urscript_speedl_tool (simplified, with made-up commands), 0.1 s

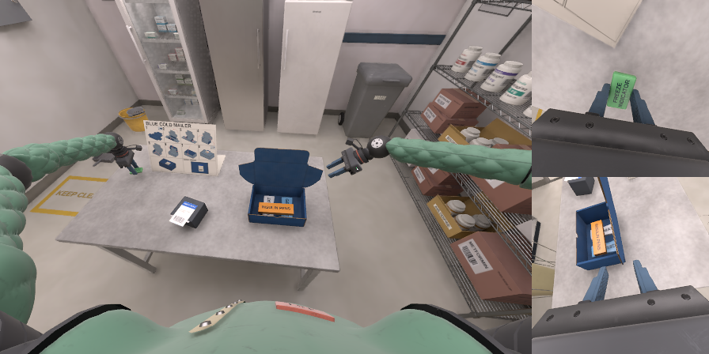R 294 590 548, -71 70 5, 9 3 100, 45. L -761 756 708, 0 100 0, 25 0 -97, 37. Base. Head 0 49. Camera 813, 0 76 65, 100 0 0

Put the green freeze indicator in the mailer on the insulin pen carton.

right: speedl(in_tool([0.000, 0.000, 0.000, 0.00, 0.00, 0.00]), a=5)
right: rq_move(151)
left: speedl(in_tool([0.000, 0.000, 0.000, 0.00, 0.00, 0.00]), a=5)
left: rq_move(174)
set_base([0.000, 0.000, 0.00])
set_head([0.00, 0.00])
